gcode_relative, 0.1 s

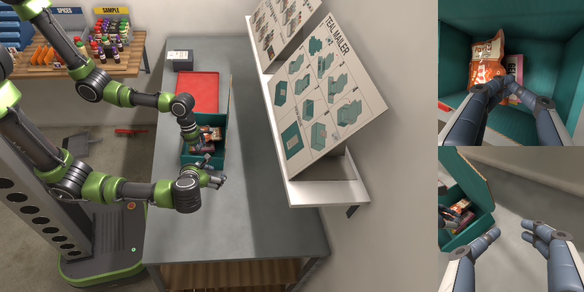R 571 -238 995, 66 38 -64, 50 -87 0, 34, tips 0 -26 146, 12 25 146, -12 25 147. L 562 -6 888, 33 29 -90, -20 -91 -36, 0, tips 0 3 145, 12 -3 147, -12 -3 147. Base. Camera 437 -776 1806, 16 62 -77, 97 -23 2

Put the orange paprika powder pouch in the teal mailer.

T1 G91 G1 X0.0 Y0.0 Z0.0 A0.0 B0.0 C0.0 S34.0
T2 G91 G1 X-0.5 Y0.0 Z16.7 A-0.1 B-0.2 C0.0 S0.1
T2 M100 (thumb) 0.0 7.1 1.8
T2 M100 (index) 0.0 -7.3 1.8
T2 M100 (middle) 0.0 -7.1 1.7
